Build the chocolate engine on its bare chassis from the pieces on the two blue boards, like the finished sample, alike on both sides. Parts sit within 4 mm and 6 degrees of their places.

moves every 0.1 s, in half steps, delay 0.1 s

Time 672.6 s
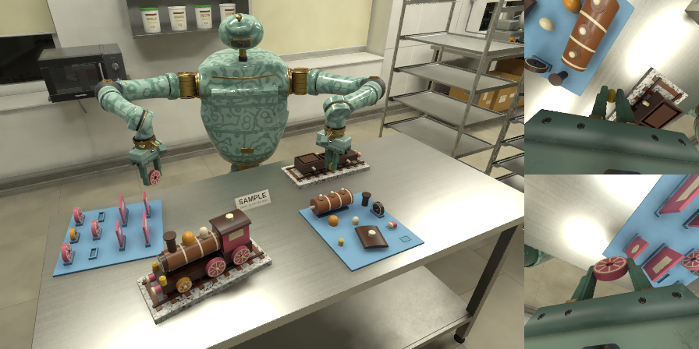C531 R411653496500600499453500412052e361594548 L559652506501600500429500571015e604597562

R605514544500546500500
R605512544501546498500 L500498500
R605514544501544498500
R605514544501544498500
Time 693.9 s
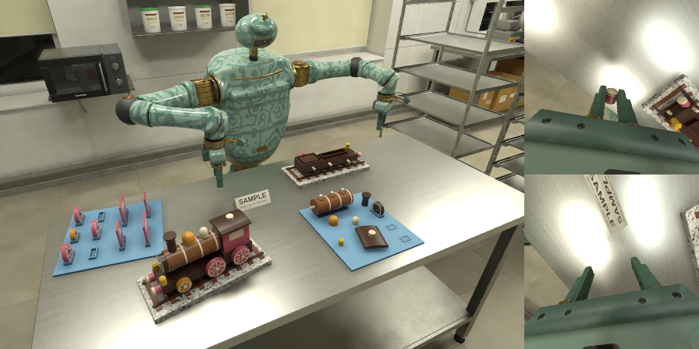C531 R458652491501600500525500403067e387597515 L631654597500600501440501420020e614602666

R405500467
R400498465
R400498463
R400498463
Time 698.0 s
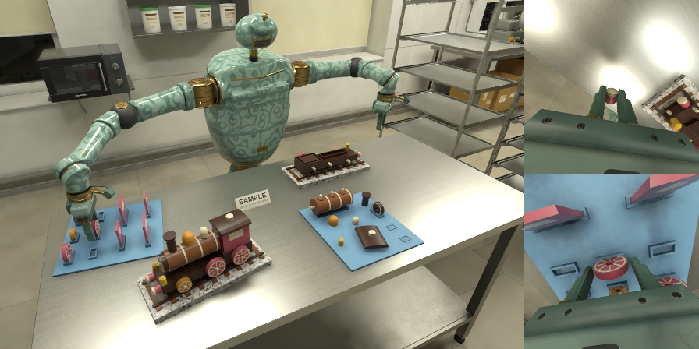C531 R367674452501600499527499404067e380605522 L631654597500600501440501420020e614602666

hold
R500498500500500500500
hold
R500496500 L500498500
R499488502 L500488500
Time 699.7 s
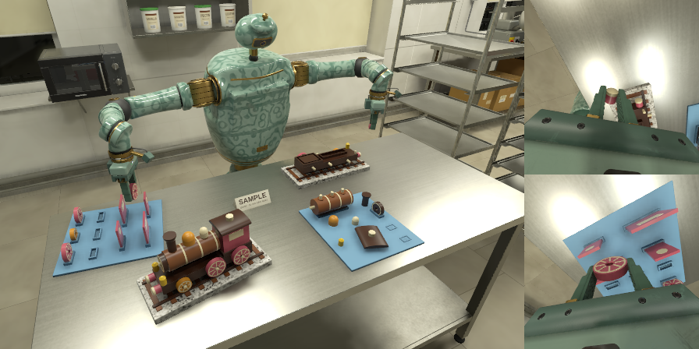C531 R401651473500600498502498400052e369606539 L617646583500600501488501401020e617599654

R597500562501520498500e503506499
R598502560503520499500e506506492 L500500500
R600502561503522499500e510502482
R599500563503522499500
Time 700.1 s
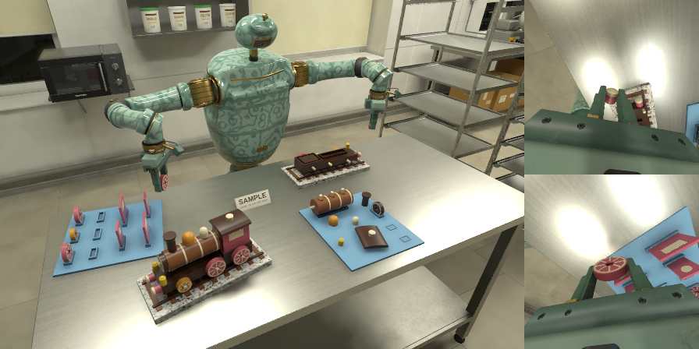C531 R421651486500600498486498401052e370607537 L617646583500600501488501401020e617599654

R597500562501520498500
R598502560501520498500
R599502563503522499500
R599500563503522497500
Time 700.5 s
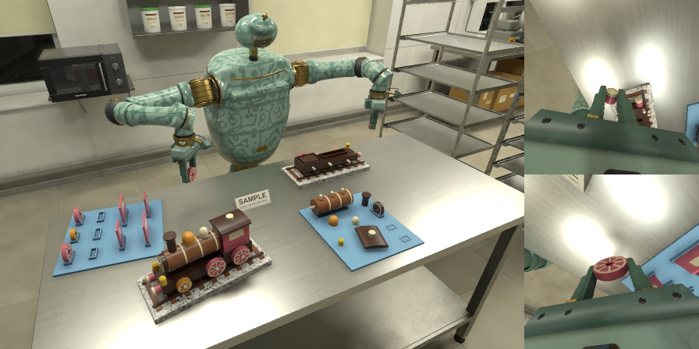C531 R442651498500600498471498404052e375602527 L617646583500600501488501401020e617599654

R599500563502520496500
R599502563501520498500e568458429
R599502563503522499500
R599500563503522499500
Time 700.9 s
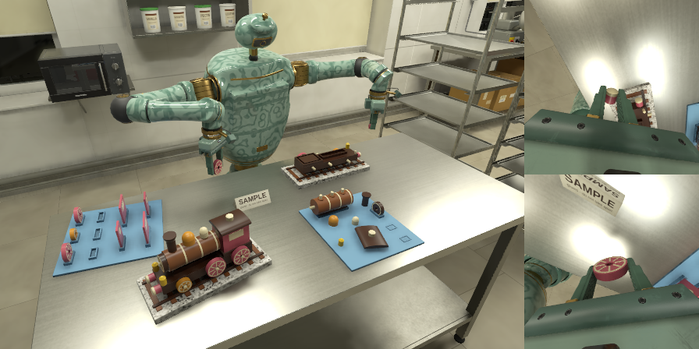C531 R462651511500600499457499410052e390594513 L617646583500600501488501401020e617599654

R597500562501522498500
R597500562501522498500
R598502565503522497500e626482452
R599502563503520497500
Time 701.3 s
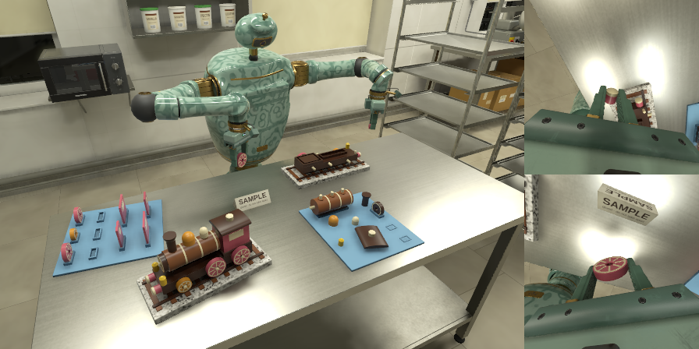C531 R483651524500600499443499418052e415589500 L617646583500600501488501401020e617599654

R599500563503520499500
R601500564503522499500
R599500563501522498500
R599502563501522498500
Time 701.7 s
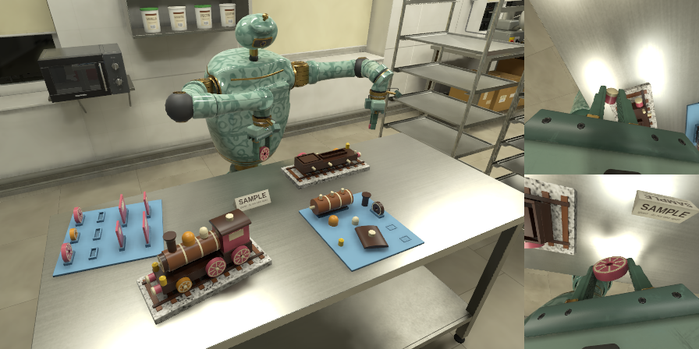C531 R504651536500600499431499428052e444589497 L617646583500600501488501401020e617599654

R598502565503522499500
R599500563503522499500
R599500563501522498500
R599500563501522498500
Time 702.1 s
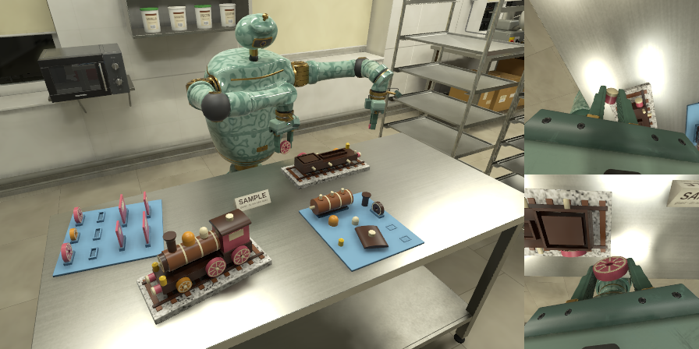C531 R524651549500600500420500440052e469590503 L617646583500600501488501401020e617599654

R592502560501520498500
R557502540
R521500518503504499500
hold
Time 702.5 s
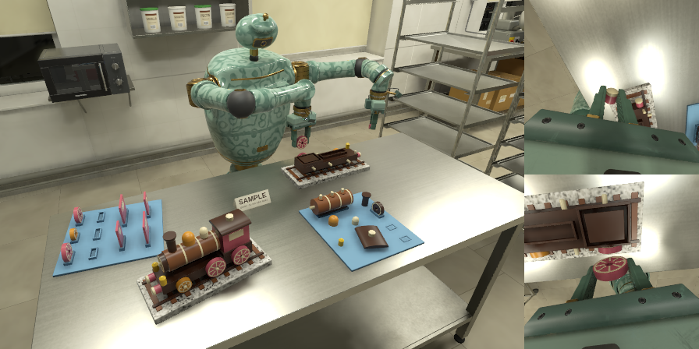C531 R537651557500600500415500447052e482591510 L617646583500600501488501401020e617599654

hold
hold
hold
R499500502
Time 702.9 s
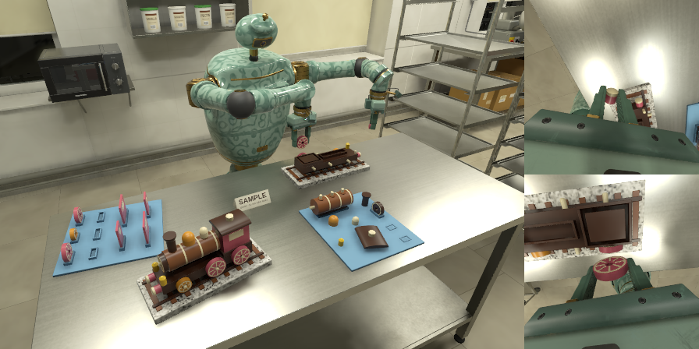C531 R537651557500600501415501447052e482592509 L617646583500600501488501401020e617599654

R499502502
hold
hold
hold
R540502524500508500500
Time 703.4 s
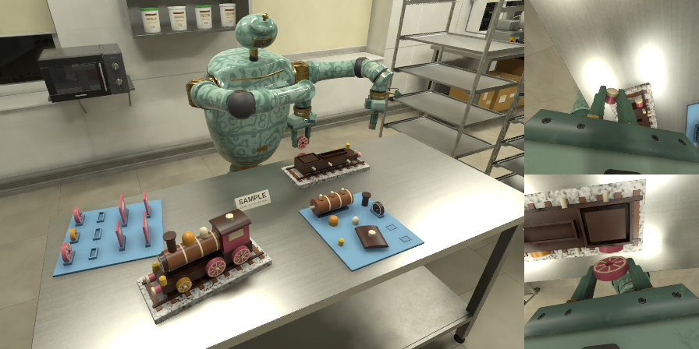C531 R537651557500600501415501447052e482592509 L617646583500600501488501401020e617599654

R578508547500516500500
R581524550498518499500
R559542539499514497500
R532560521501508498500
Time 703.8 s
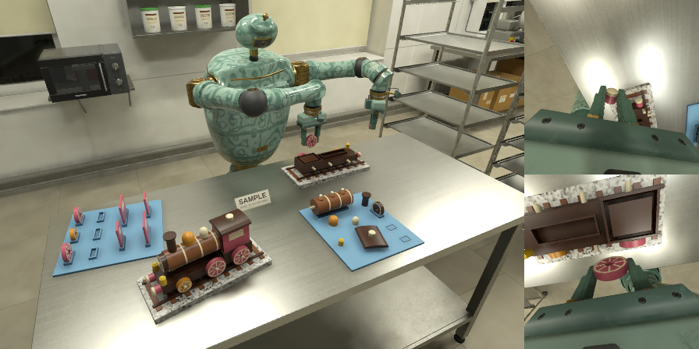C531 R551655565500600500410500456052e496596520 L618646583500600501488501401020e617599654

R512568507
R504556502
R501536503
R497518501
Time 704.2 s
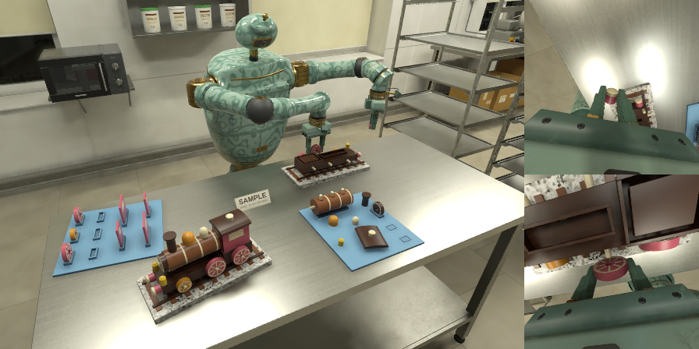C531 R554667567500600501409500458052e497603522 L617646583500600501488501401020e617599654

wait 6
R500498500
hold
hold
R499496497
R501496494
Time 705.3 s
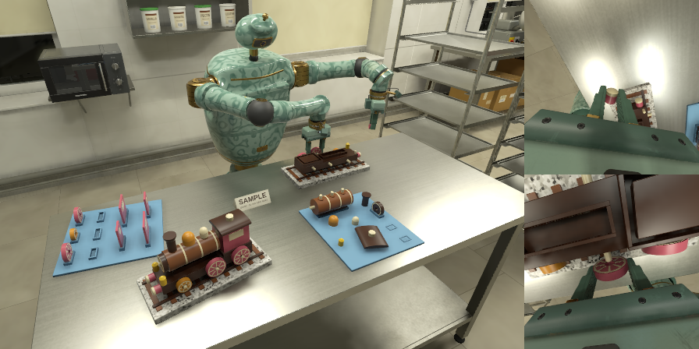C531 R554669567500600501409501458052e497603522 L617646583500600501488501401020e617599654

R503496488
R506498485
R507498484
R507500484
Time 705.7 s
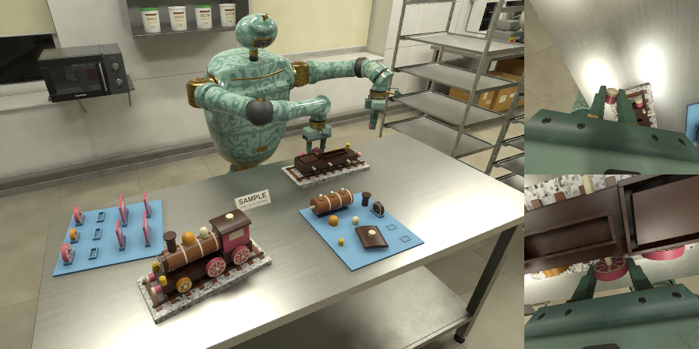C531 R555668564500600501409501458052e497603521 L617646583500600501488501401020e617599654

R503500488
R501498494
R502498496
hold
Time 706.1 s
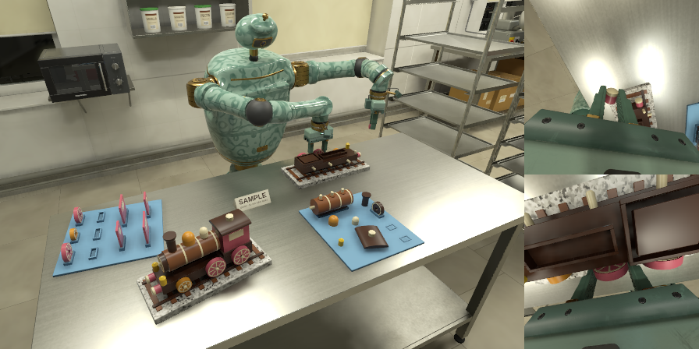C531 R556668562500600501409501458052e496603521 L617646583500600501488501401020e617599654

hold
hold
hold
hold
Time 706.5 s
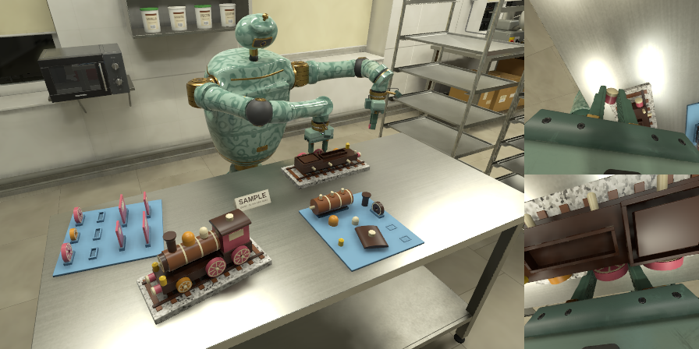C531 R556668562500600501409501458052e496603521 L617646583500600501488501401020e617599654

hold
hold
R497500501500500500511
hold
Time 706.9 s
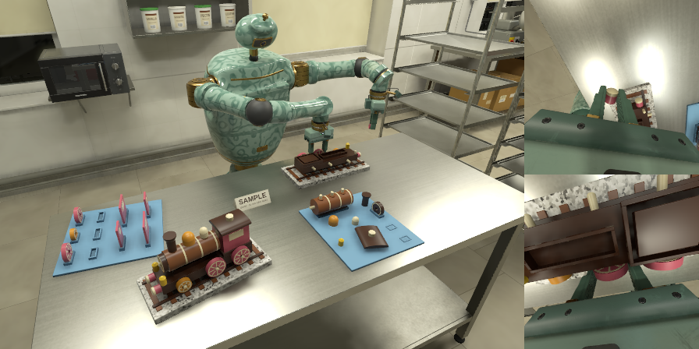C531 R556668562500600501409501458052e496603521 L617646583500600501488501401020e617599654

hold
R500498500
R500496500
R499486502
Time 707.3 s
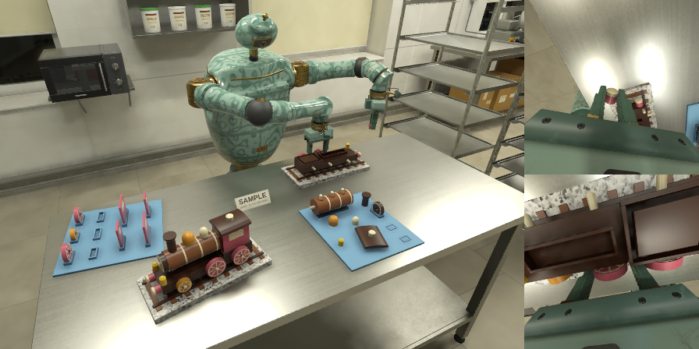C531 R556668562500600501409501458063e496603521 L617646583500600501488501401020e617599654

R499472502 L498500499501498498500
R500452500 L491506496500492500500
R495442496500502500500 L481516489500482500500
R485450485500508500500 L465528480498468499500
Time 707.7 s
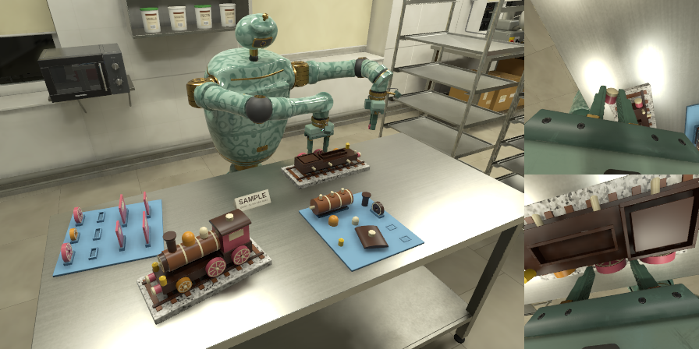C531 R556661562500600501409501458063e496597520 L616647582500600501492501400020e617600653

R472466470500516500500 L451538472499458497500
R454484450500526500500 L438548466501448498500
R439492434500534500500 L436554466500446500500
R431496424500538500500 L451558472498456499500
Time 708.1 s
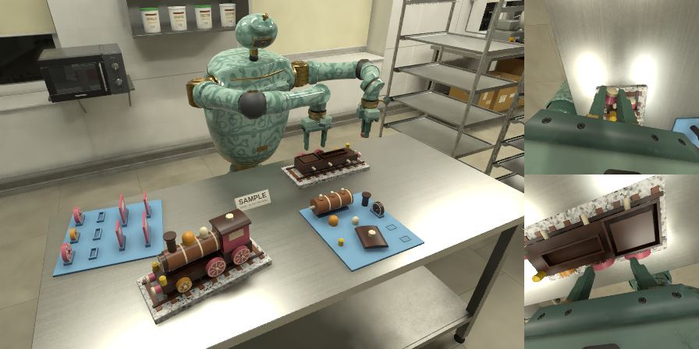C531 R548655554501600501404501472063e485595511 L605657576501600501525501403020e618602645

R429496423499540502500 L470556483498472499500
R427498422499540502500 L485546494
R428498420499540502500 L496528500
R426498420500542500500 L499512502
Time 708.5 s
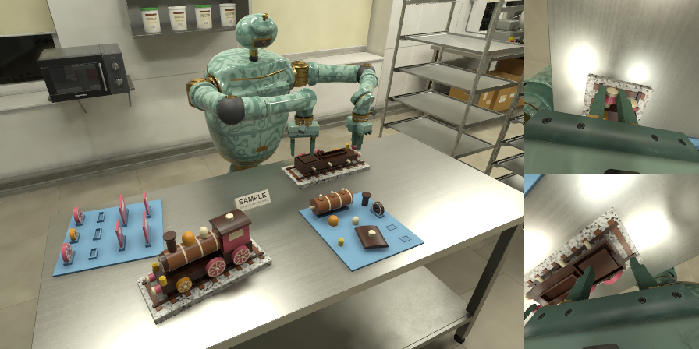C531 R533654537501600500400501501063e467595501 L600668572502600501541500409020e618605641

R428496420500542500500
R428496420499540502500
R428496420499540502500
R427498422499540502500
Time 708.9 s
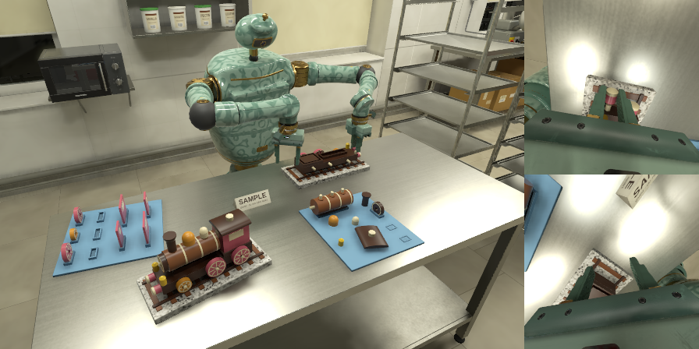C531 R518654520501600500405501531063e446596496 L600669573502600501541500409020e618605641

R428498420499540502500
R430496421499540502500
R430496421500540500500
R428496420500542500500
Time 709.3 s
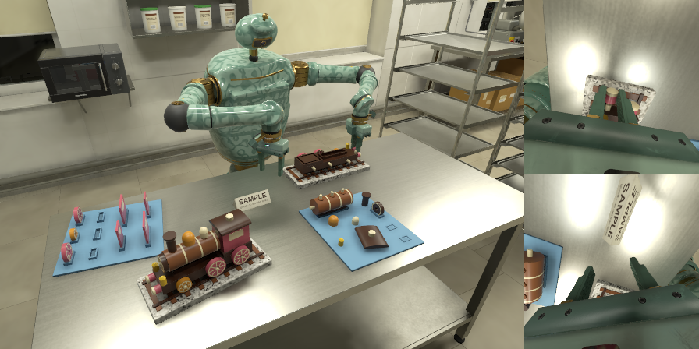C531 R503653503501600500419501558063e428596496 L600669573502600501541500409020e618605641

R431496424499540502500
R439496434499534502500
R452498446499528502500
R468500464499518502500
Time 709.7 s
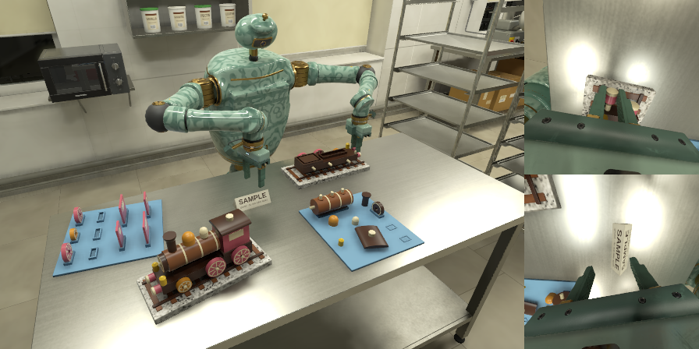C531 R489652487501600500437501578063e416597499 L600668573502600501541500409020e618605641

R479498478498512499500
R491498492
hold
hold
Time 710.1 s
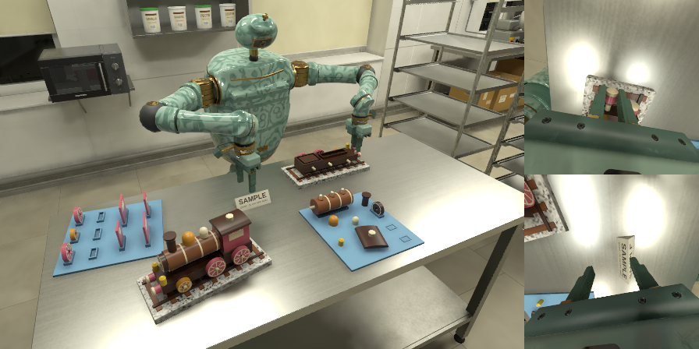C531 R486652483502600499444501583063e414597500 L600668573502600501541500409020e618605641

hold
hold
hold
hold
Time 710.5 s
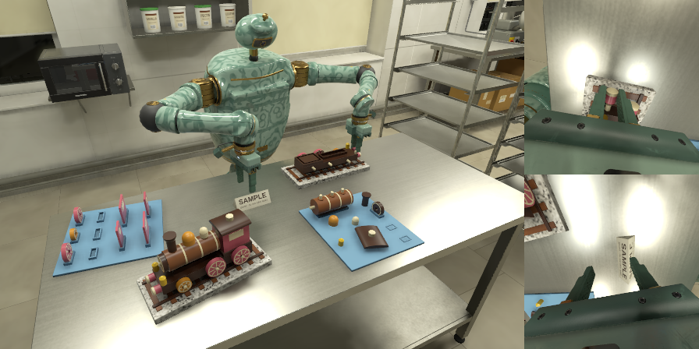C531 R486652483501600499443501582063e414597500 L600668573502600501541500409020e618605641

hold
hold
hold
hold
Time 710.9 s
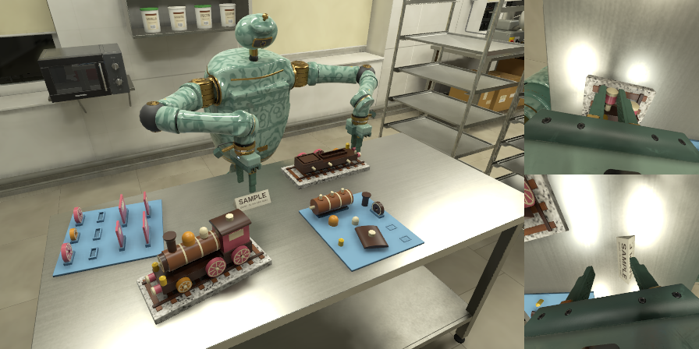C531 R486652483501600499443501582063e414597500 L600668573502600501541500409020e618605641

L498500499
L495500498
L489500495
L485498495
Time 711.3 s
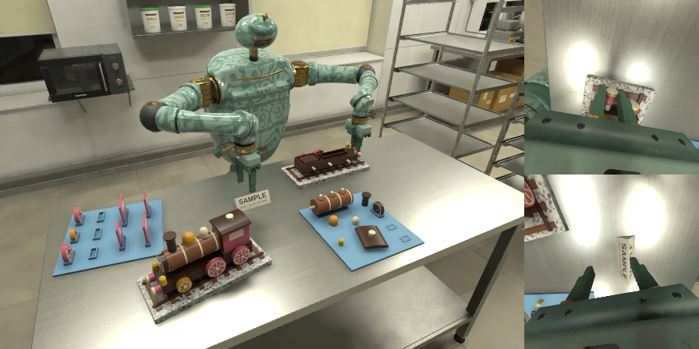C531 R486652483501600499443501582063e414597500 L599669572502600501541500409020e618606640

L483498495
L484500493
L487500494
L493500497
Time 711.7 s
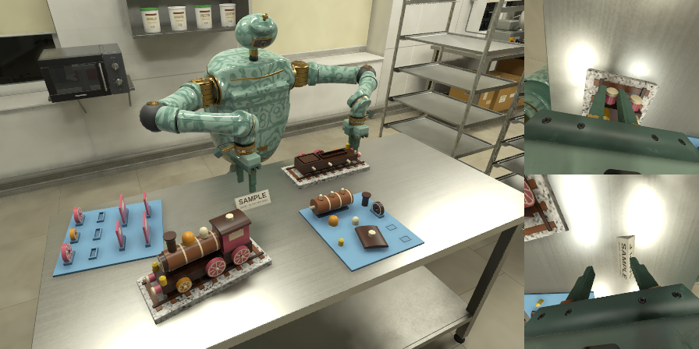C531 R486652483501600499443501582063e414597500 L596669571502600501541500409020e618605638

hold
hold
hold
hold
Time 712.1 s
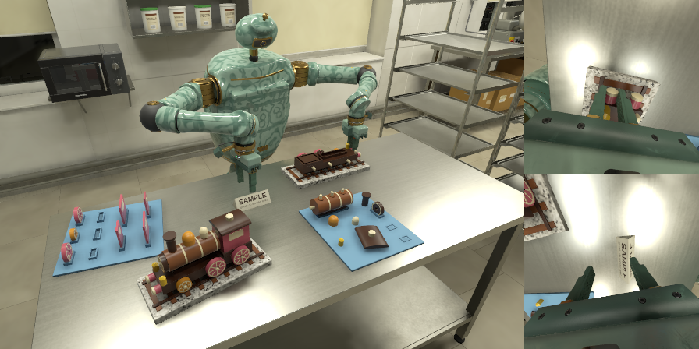C531 R486652483501600499443501582063e414597500 L595669570502600501541500409020e618605638

hold
hold
L498500499500500500510
hold
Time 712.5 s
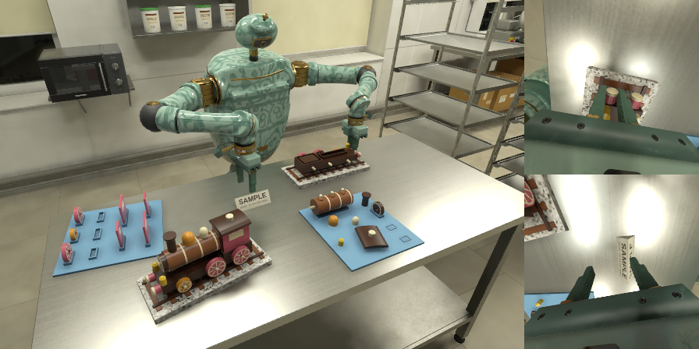C531 R486652483501600499443501582063e414597500 L595669570502600501541500409020e618605638

hold
hold
L499492502
L501482503
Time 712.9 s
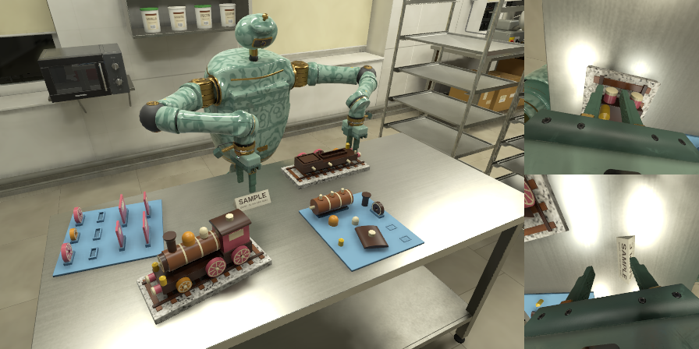C531 R486652483501600499443501582063e414597500 L595669570502600501541500409030e618605637

L504464502e500474504
L502444501e500454504
L507440505e500454511
L519450511500502500500
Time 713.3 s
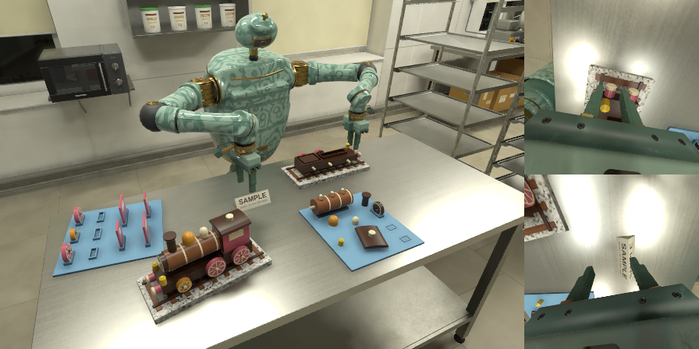C531 R486652483501600499443501582063e414597500 L596660570502600500541500409030e618598639

L542472518500504500500
L566492529500508500500
L583504539500510500500
L594508545500512500500
